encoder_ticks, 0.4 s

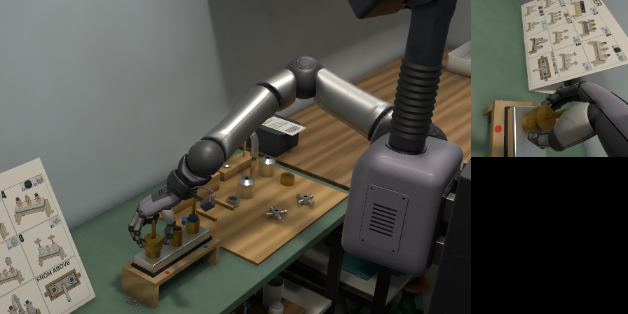R joints 105 17 65 103 -114 -44 62, 481 117 123, 0 0 -100, 78 62 0, 35, tips 13 16 105, 20 63 106, 6 64 106, -8 34 55. Torso joints 771. Base. Camera -210 1127 928, 41 -79 -45, -87 -49 7
3248,2242,2791,3217,747,1545,2758,35,13,16,105,20,63,106,6,64,106,-8,34,55,771,0,0,2048

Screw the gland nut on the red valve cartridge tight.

3243,2165,2807,3210,686,1327,3104,16,14,35,100,19,52,104,5,52,102,-8,34,52,773,0,0,2048
